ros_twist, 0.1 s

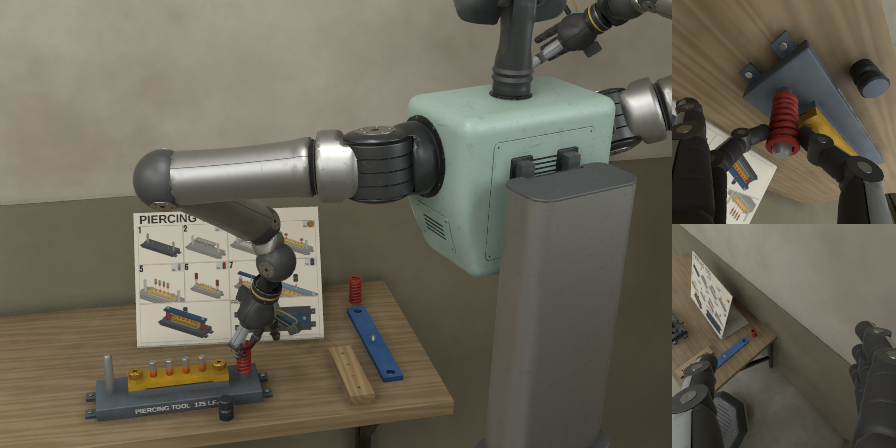R 412 -346 631, 71 33 -62, 52 -85 13, 126, tips 0 -75 145, 23 74 147, 0 74 147, -23 74 147. L 423 327 103, 31 17 -93, -52 86 -1, 23, tips 0 21 144, 23 -84 143, 0 -20 146, -23 -84 143. Base. Camera -1102 933 1106, 81 -43 -41, -47 -88 1

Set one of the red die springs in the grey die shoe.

right_twist: {linear: {x: 0.000, y: 0.000, z: 0.000}, angular: {x: 0.00, y: 0.00, z: 0.00}}
right_gripper: {position: 0.126}
right_thumb: {thumb_x: 0.000, thumb_y: 0.000, thumb_z: 0.000}
right_index: {index_x: 0.000, index_y: 0.000, index_z: 0.000}
right_middle: {middle_x: 0.000, middle_y: 0.000, middle_z: 0.000}
right_ring: {ring_x: 0.000, ring_y: 0.000, ring_z: 0.000}
left_twist: {linear: {x: 0.000, y: 0.000, z: -0.052}, angular: {x: 0.00, y: 0.00, z: 0.00}}
left_gripper: {position: 0.009}
left_thumb: {thumb_x: 0.000, thumb_y: 0.000, thumb_z: 0.000}
left_index: {index_x: 0.000, index_y: 0.000, index_z: 0.000}
left_middle: {middle_x: 0.000, middle_y: 0.000, middle_z: 0.000}
left_ring: {ring_x: 0.000, ring_y: 0.000, ring_z: 0.000}
cmd_vel: {linear: {x: 0.000, y: 0.000}, angular: {z: 0.00}}
